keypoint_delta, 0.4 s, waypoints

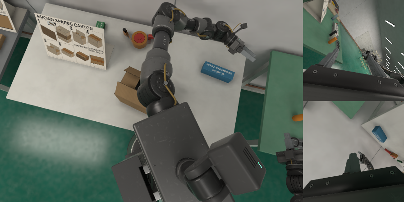R 622 923 39, 10 29 95, -66 73 -15, 0. L 496 906 420, 75 4 -66, -43 -72 -54, 87. Base. Camera 1271, 0 98 22, 100 0 0

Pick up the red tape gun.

R500500500503497501497504500 L479544541467412539498368485 B500500500
